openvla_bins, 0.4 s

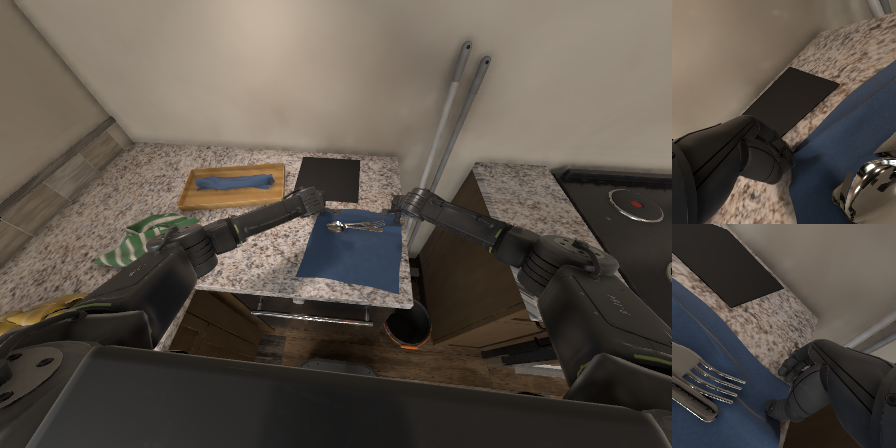R 204 -30 778, 0 57 82, 5 -82 57, 33, tips 12 16 105, 17 62 105, 3 61 105, -10 62 103, -23 64 92. L -52 -48 793, 1 51 86, -10 86 -51, 0, tips 17 -40 102, 18 -50 106, 4 -42 102, -10 -43 102, -23 -44 92. Base. Head 6 54. Camera 1543, 0 -58 -81

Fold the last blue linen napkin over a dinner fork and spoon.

128 125 117 127 129 127 127 128 124 128 128 132 128 128 132 129 128 132 128 128 133 128 128 128 128 128 128 128 0 128 128 128 128 128 128 128 128 128 128 128 128 128 128 128 128 128 128 128 128
